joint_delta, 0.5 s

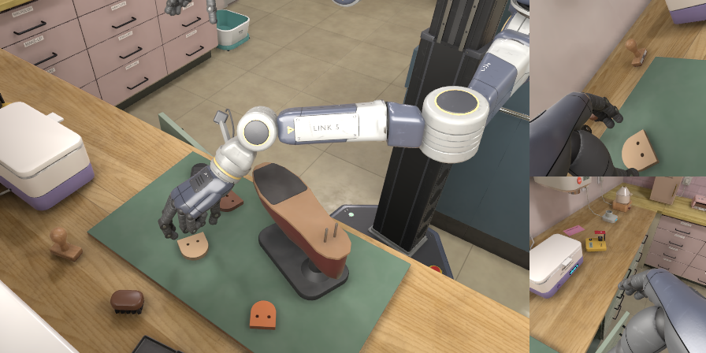R joints 81 98 -56 118 69 -106 114, 431 -375 315, 45 16 -88, 26 -96 -4, 96, tips 15 -12 123, 21 106 124, 4 106 125, -13 107 122, -28 104 102. L joints -2 83 -93 45 61 -47 41, 687 -75 77, 8 -4 -100, -94 32 -9, 63, tips 15 -8 124, 24 -85 125, 6 -86 125, -10 -40 66, -22 -39 60. Torso joints 553. Base. Camera 969 412 718, -51 -52 -69, -72 69 0

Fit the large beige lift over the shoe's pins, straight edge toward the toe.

R500500501500501500500500 L433470532363565499378499t500500500i500500500m500499500r500500500l500500500 B500500500
